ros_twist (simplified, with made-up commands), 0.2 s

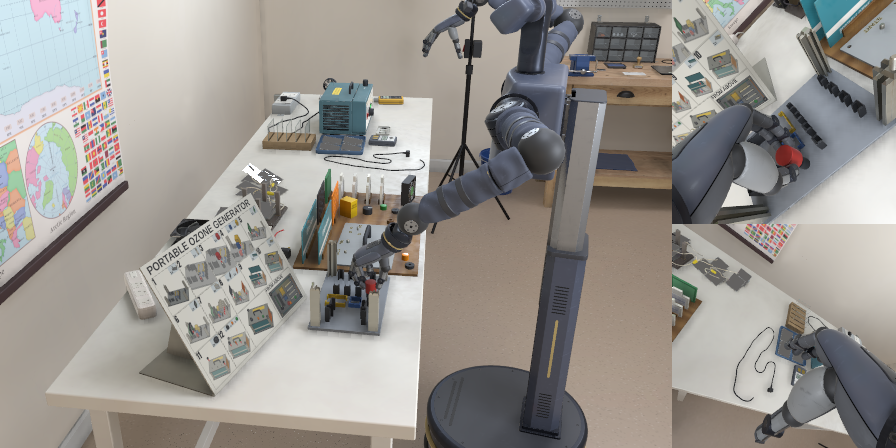R 361 -411 441, 0 0 -100, 100 0 0, 96, tips 15 -12 123, 21 106 124, 4 106 125, -13 107 122, -28 104 102. L 337 540 72, -2 -4 -100, -100 1 2, 20, tips 15 -30 124, 24 -65 125, 6 -65 125, -10 -43 56, -22 -42 51. Base. Camera -45 1949 909, 29 -86 -42, -95 -32 0

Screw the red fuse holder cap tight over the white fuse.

right_twist: {linear: {x: 0.000, y: 0.000, z: 0.000}, angular: {x: 0.00, y: 0.00, z: 0.00}}
right_gripper: {position: 0.096}
right_thumb: {thumb_x: 0.000, thumb_y: 0.000, thumb_z: 0.000}
right_index: {index_x: 0.000, index_y: 0.000, index_z: 0.000}
right_middle: {middle_x: 0.000, middle_y: 0.000, middle_z: 0.000}
right_ring: {ring_x: 0.000, ring_y: 0.000, ring_z: 0.000}
right_little: {little_x: 0.000, little_y: 0.000, little_z: 0.000}
left_twist: {linear: {x: 0.000, y: -0.001, z: -0.027}, angular: {x: -0.01, y: 0.02, z: 0.00}}
left_gripper: {position: 0.005}
left_thumb: {thumb_x: 0.000, thumb_y: 0.000, thumb_z: 0.000}
left_index: {index_x: 0.000, index_y: 0.000, index_z: 0.000}
left_middle: {middle_x: 0.000, middle_y: 0.000, middle_z: 0.000}
left_ring: {ring_x: 0.000, ring_y: 0.000, ring_z: 0.000}
left_little: {little_x: 0.000, little_y: 0.000, little_z: 0.000}
cmd_vel: {linear: {x: 0.000, y: 0.000}, angular: {z: 0.00}}
